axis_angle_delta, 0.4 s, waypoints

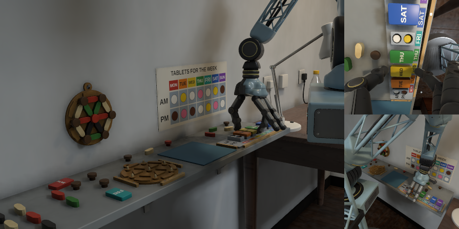R 378 -330 42, 1 9 -100, -94 34 2, 68, tips 0 -47 176, 30 117 164, 0 44 178, -30 121 161. Camera 172 947 340, 37 -91 -19, -93 -36 -4

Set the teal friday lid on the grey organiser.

position: 0.0 0.0 0.2; gripper: 7.0; thumb: 0.0 -0.1 0.0; index: 0.0 0.6 -0.6; middle: 0.0 0.1 0.0; ring: 0.0 0.3 -0.2
